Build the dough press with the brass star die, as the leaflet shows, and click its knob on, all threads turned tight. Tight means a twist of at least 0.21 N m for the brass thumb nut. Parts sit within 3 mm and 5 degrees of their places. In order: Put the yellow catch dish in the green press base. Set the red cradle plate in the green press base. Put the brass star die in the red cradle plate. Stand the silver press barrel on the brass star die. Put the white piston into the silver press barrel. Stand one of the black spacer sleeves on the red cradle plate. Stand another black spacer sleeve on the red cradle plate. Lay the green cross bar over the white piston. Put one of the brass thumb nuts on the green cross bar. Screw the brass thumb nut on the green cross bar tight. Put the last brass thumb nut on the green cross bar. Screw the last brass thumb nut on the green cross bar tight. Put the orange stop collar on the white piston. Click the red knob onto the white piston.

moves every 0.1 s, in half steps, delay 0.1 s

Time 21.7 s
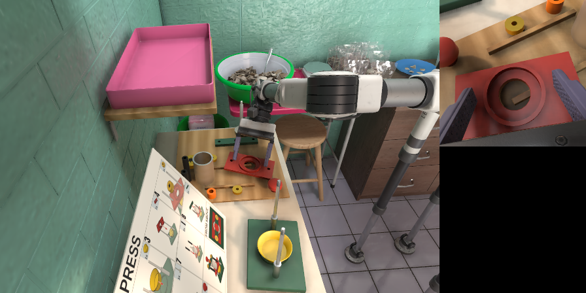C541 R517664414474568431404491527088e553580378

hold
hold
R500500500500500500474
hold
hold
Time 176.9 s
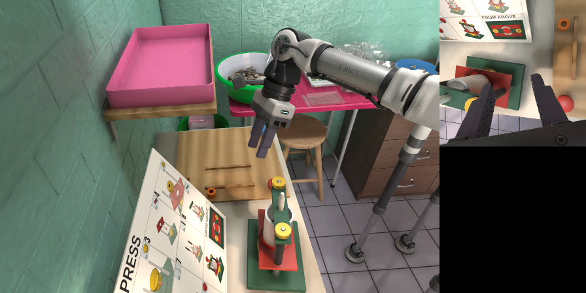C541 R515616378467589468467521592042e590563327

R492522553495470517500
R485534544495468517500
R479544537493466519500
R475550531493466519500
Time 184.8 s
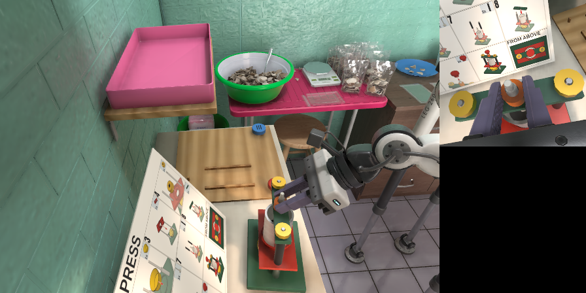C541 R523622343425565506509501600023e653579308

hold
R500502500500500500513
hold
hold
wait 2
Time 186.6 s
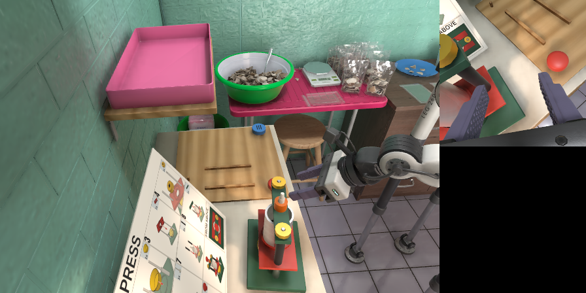C541 R539639370436568535549501587058e656590307

R497562583499520497500
R495560578501518498500
R491556572501514498500
R490540552500508500500
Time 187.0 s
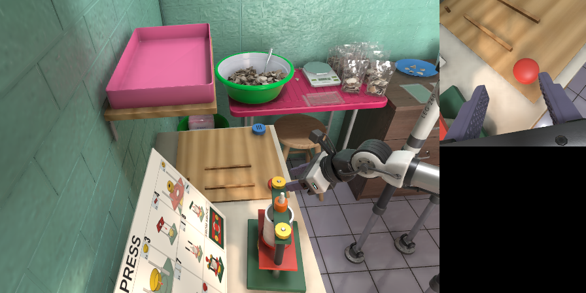C541 R538652387442569543560500580058e643599306

R494520526
hold
hold
hold
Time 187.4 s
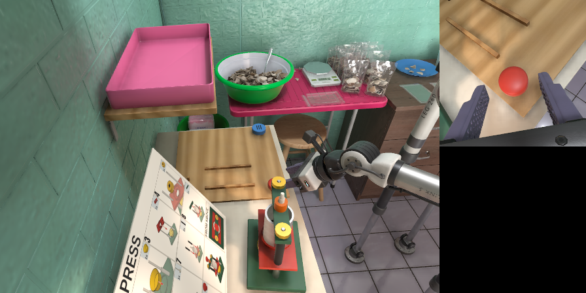C541 R537654390443569544561500579058e640602306

hold
R489518506
R478538513
R474548518
R477542515
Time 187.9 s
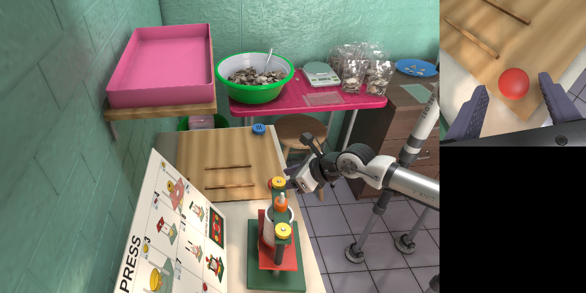C541 R534660392443569544561500579058e635608307

R485526511
R491514505
hold
R500502500
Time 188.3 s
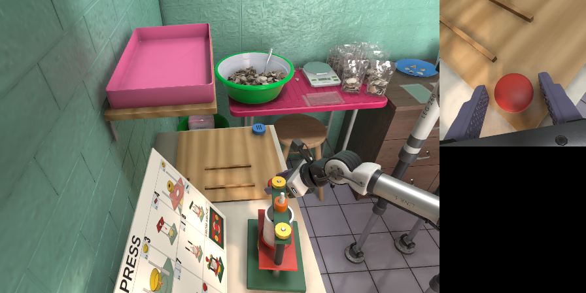C541 R531665394443569544561500579058e632612308

R500500500500500500474
hold
hold
hold
hold
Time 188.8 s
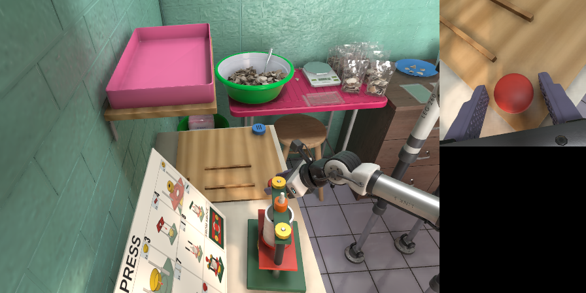C541 R531665394443569544561500579045e632612308

hold
hold
hold
R500468500500500500490e495472496
R501434498500498500500e494446493
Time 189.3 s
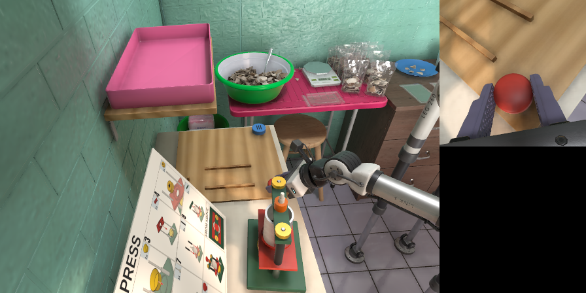C541 R531663394443569544561500579040e632610307

R501414496500496500500e498440493
R498410493500496500500
R495408485500494500500
R494408476500490500500
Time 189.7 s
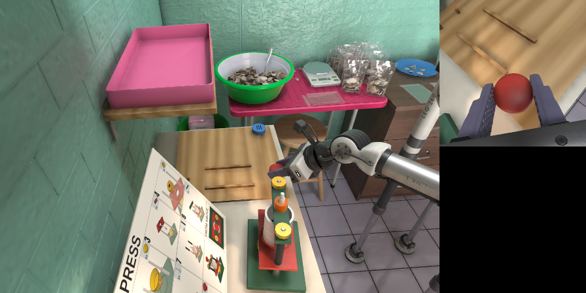C541 R531644392441569542558500581040e632597306

R492408467500486500500
R490410460500486500500
R490422455500486500500
R489434453502486501500
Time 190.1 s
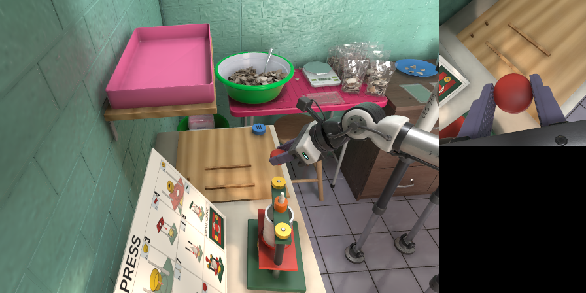C541 R529626384438570536550500587040e637586306

R487432445502482501500
R486426438500480500500
R487434441500482500500
R487450445500484500500
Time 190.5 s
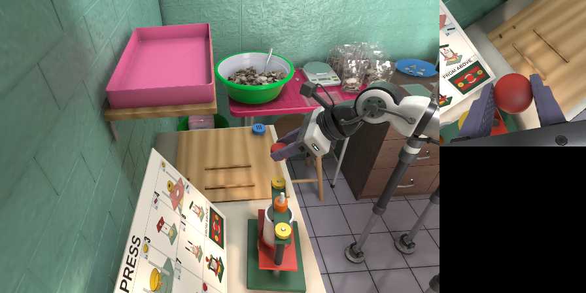C541 R527611372434569528538499593040e642580307

R489468435500482500500
R489480420500478500500
R489490403500474500500
R489494397499474502500
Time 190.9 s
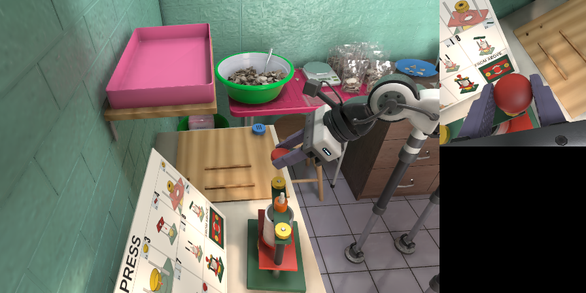C541 R524606356430569518524499597040e647578307

R492496406499476502500
R493498426500482500500
R495498453500488500500
R498500478500494500500
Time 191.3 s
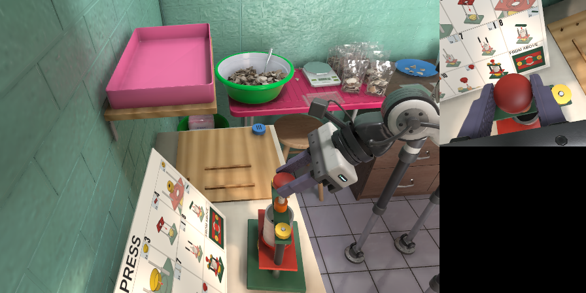C541 R523606340428569508511499599040e651578308

R498500493
hold
R500500500
hold
R501500503
R501504513
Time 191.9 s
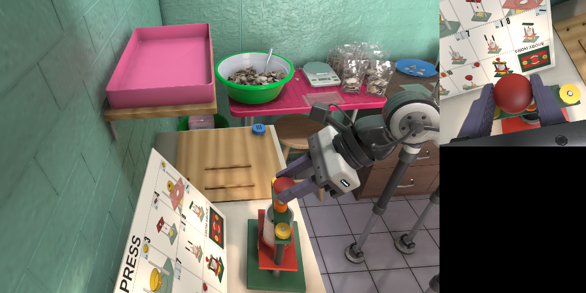C541 R523606339428569507509499600040e651578308

R504510523
R503512520
R502514512
R499512502
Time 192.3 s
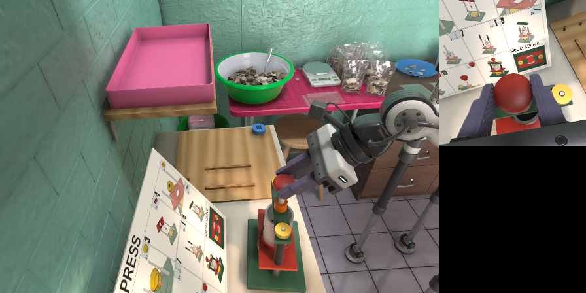C541 R523608343428569507509499600040e650578308

R500510500
R500510500
R500510500
R500512500
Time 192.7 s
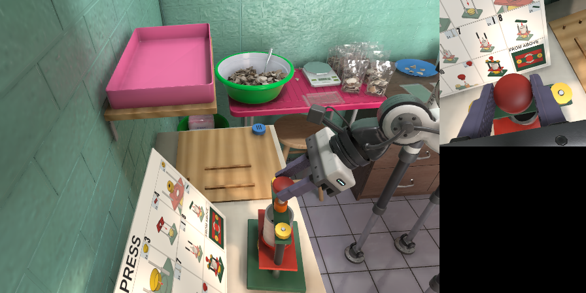C541 R523610343428569508510499600040e650579307

R500514500
R500510500
R500504500
hold
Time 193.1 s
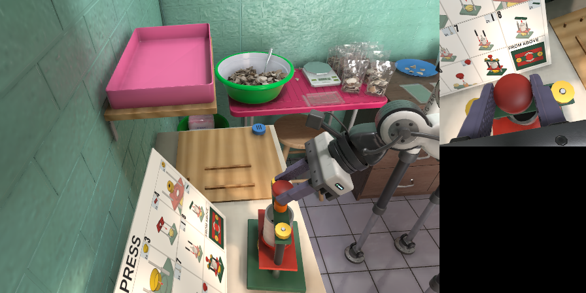C541 R523612343428569507510499600040e651580307

hold
R499514502500500496500
R499524502500500494500e491492501
R499536502502500490500e487498499
R499544502503500488500e486502499
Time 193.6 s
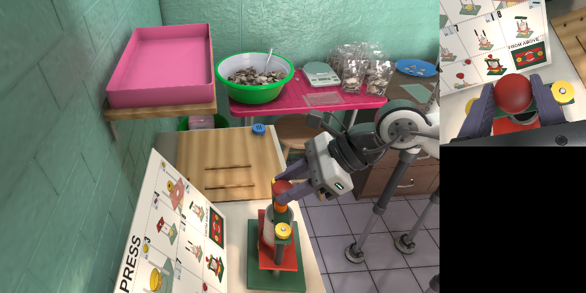C541 R523612343428569507510500600040e650579307

R499544502
R499544502
hold
hold
